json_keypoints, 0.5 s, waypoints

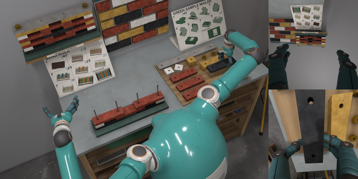R 252 -705 99, 1 -1 -100, 94 -35 1, 49, tips 0 -34 145, 12 32 147, -12 32 146. L 433 348 461, 88 -41 -24, 42 91 0, 126, tips 0 75 145, 12 -74 147, -12 -74 147. Base. Camera -426 519 1421, 54 -37 -76, -65 -75 -10
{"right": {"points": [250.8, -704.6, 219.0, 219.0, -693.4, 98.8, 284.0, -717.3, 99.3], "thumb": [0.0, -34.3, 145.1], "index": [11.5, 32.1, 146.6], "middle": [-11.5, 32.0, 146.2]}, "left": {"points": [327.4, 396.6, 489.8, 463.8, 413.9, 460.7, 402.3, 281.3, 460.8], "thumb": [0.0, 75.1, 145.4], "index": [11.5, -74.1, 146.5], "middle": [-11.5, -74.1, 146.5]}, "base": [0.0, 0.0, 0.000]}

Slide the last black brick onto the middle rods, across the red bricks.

{"right": {"points": [308.3, -536.4, 301.8, 282.9, -527.0, 181.6, 335.3, -545.8, 181.9], "thumb": [0.0, 1.2, 131.4], "index": [11.5, 2.1, 136.6], "middle": [-11.5, 3.0, 137.2]}, "left": {"points": [327.8, 396.9, 489.2, 464.1, 414.2, 460.0, 402.7, 281.6, 460.1]}}
